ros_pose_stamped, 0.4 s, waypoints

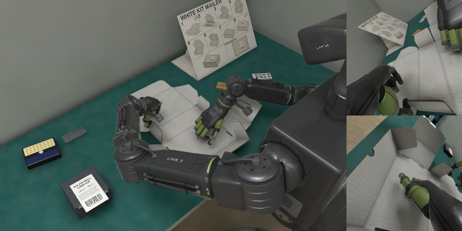R 412 -88 6, -3 -14 -99, 25 96 -14, 0, tips 64 96 80, 23 81 105, 5 83 110, -13 78 106, -31 68 91. L 600 60 47, 8 -14 -99, -38 91 -16, 21, tips 16 -22 107, 17 -72 108, 6 -44 74, -10 -40 66, -21 -39 60. Base. Camera -129 599 989, 53 -46 -71, -66 -75 0
right_pose: {position: {x: 0.4121, y: -0.0882, z: 0.0060}, orientation: {x: -0.124, y: -0.990, z: 0.072, w: 0.004}}
right_gripper: {position: 0.0000}
right_thumb: {thumb_x: 0.0645, thumb_y: 0.0957, thumb_z: 0.0799}
right_index: {index_x: 0.0234, index_y: 0.0807, index_z: 0.1049}
right_middle: {middle_x: 0.0053, middle_y: 0.0832, middle_z: 0.1101}
right_ring: {ring_x: -0.0130, ring_y: 0.0784, ring_z: 0.1056}
right_little: {little_x: -0.0315, little_y: 0.0684, little_z: 0.0912}
left_pose: {position: {x: 0.6000, y: 0.0601, z: 0.0467}, orientation: {x: -0.197, y: 0.977, z: -0.077, w: 0.025}}
left_gripper: {position: 0.0213}
left_thumb: {thumb_x: 0.0158, thumb_y: -0.0218, thumb_z: 0.1066}
left_index: {index_x: 0.0166, index_y: -0.0724, index_z: 0.1078}
left_middle: {middle_x: 0.0061, middle_y: -0.0437, middle_z: 0.0743}
left_ring: {ring_x: -0.0098, ring_y: -0.0404, ring_z: 0.0660}
left_little: {little_x: -0.0214, little_y: -0.0393, little_z: 0.0601}
base: {forward: 0.0000, left: 0.0000, turn_left: 0.000}

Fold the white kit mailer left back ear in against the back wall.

right_pose: {position: {x: 0.4099, y: -0.0896, z: -0.0047}, orientation: {x: -0.125, y: -0.988, z: 0.090, w: 0.014}}
right_thumb: {thumb_x: 0.0644, thumb_y: 0.0957, thumb_z: 0.0799}
right_middle: {middle_x: 0.0039, middle_y: 0.0983, middle_z: 0.1159}
right_ring: {ring_x: -0.0130, ring_y: 0.0783, ring_z: 0.1055}
right_little: {little_x: -0.0315, little_y: 0.0683, little_z: 0.0911}
left_pose: {position: {x: 0.5413, y: 0.0613, z: 0.0787}, orientation: {x: -0.146, y: 0.979, z: -0.117, w: 0.083}}
left_gripper: {position: 0.0227}
left_thumb: {thumb_x: 0.0175, thumb_y: -0.0202, thumb_z: 0.1061}
left_index: {index_x: 0.0165, index_y: -0.0724, index_z: 0.1078}
left_middle: {middle_x: 0.0061, middle_y: -0.0436, middle_z: 0.0735}
left_little: {little_x: -0.0208, little_y: -0.0394, little_z: 0.0595}
